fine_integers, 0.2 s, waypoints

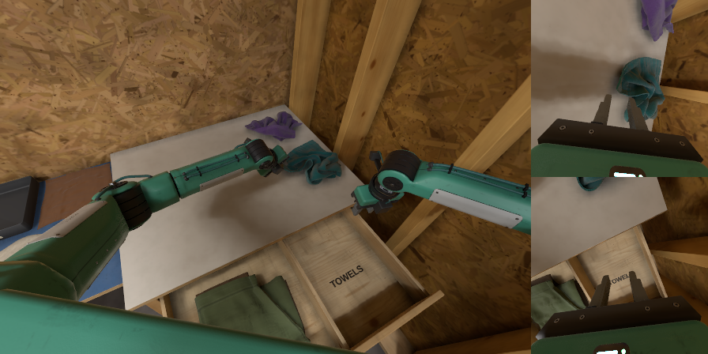R 555 -213 280, 16 5 -99, 35 -94 1, 35. L 756 47 215, 56 -30 -77, 44 -69 58, 30. Base. Head 9 49. Camera 134 11 867, 65 10 -75, 15 -99 0
55498,-21323,27968,-30613,-5472,-2602,3533,75577,4659,21526,24247,8398,6170,3033,0,0,0,1497,8516

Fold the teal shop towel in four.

55517,-21282,27939,-30621,-5475,-2596,3590,75809,4663,20929,22586,11113,5681,3033,-23,-5,-4,1484,8517
